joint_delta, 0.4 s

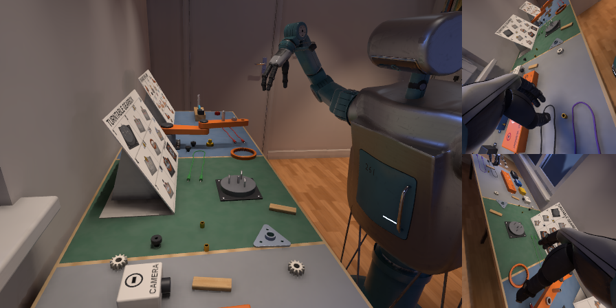R joints 117 108 -46 113 123 -102 -11, 315 -451 293, 0 0 -100, 87 50 0, 96, tips 15 -12 123, 24 105 124, 6 106 125. L joints 115 83 -93 90 121 -72 -57, 514 434 96, 0 0 -100, -50 87 0, 24, tips 15 -28 124, 24 -67 125, 6 -67 125. Torso joints 128. Base. Camera 742 523 440, -24 -89 -38, -97 24 5

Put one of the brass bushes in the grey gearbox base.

R500500499500500500499500t500500500i500500500m499500500 L449526481535503563470501t500500500i500500500m500500500
